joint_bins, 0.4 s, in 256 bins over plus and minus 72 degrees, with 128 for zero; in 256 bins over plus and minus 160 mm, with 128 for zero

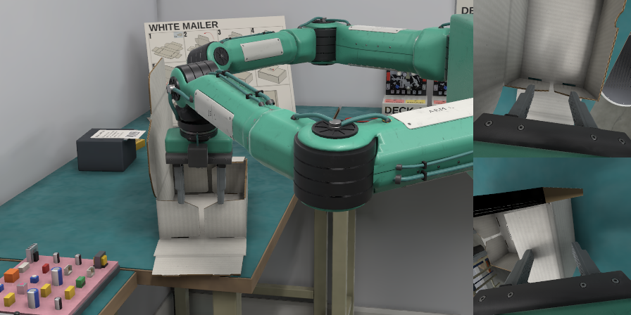R joints 90 49 -90 96 110 -69 44, 619 -183 84, 0 48 -88, -2 -88 -48, 64. L joints 85 28 -80 91 90 -88 -29, 624 63 84, 1 -18 -98, -100 3 -2, 58. Torso joints 488. Base. Camera 549 1373 524, 1 -96 -27, -100 0 -2

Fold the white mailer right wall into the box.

134 119 118 130 111 123 143 138 128 128 128 128 128 128 128 138 130 128 128 128
